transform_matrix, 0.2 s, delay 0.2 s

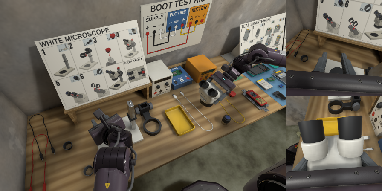R 519 -112 121, -5 71 -70, 100 7 0, 98. L 521 440 227, 84 22 -50, 26 -97 0, 34. Base. Camera 151 399 762, 60 -23 -77, -38 -92 -1
right matrix: -0.045 0.998 -0.051 0.519 0.701 0.068 0.710 -0.112 0.712 -0.004 -0.703 0.121; gripper: 0.098
left matrix: 0.481 0.256 0.838 0.521 0.127 -0.967 0.223 0.440 0.867 -0.001 -0.498 0.227; gripper: 0.034
base: 0.000 0.000 0.000

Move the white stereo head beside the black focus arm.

right matrix: 0.001 1.000 -0.002 0.481 0.698 0.001 0.716 -0.007 0.716 -0.002 -0.698 0.124; gripper: 0.088
left matrix: 0.482 0.256 0.838 0.521 0.127 -0.967 0.223 0.441 0.867 -0.001 -0.498 0.226
